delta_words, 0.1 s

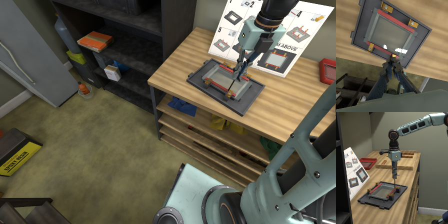R 272 376 407, 0 100 0, 100 0 -2, 4. Base. Head 30 58. Camera 1392, 0 85 53, 100 0 0

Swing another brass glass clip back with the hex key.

R right 1 tipaway 0 close 4 B500500500
